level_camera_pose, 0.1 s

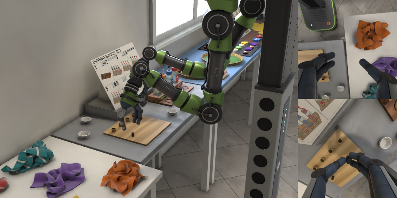R -62 819 1925, 4 100 1, 94 -5 33, 7, tips 0 -11 145, 12 12 146, -12 13 146. L -90 771 1496, 0 100 0, -64 0 -77, 59, tips 0 38 145, 12 -38 146, -12 -38 146. Base. Camera 968, -1 40 92, 100 1 0
R485705731504600501594495533007t500500500i500500500m500500500 L477693624500600500436500423059t500500500i500500500m500500500 B500500500

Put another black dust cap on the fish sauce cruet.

R493698750505600502598495520004t500501500m500498499
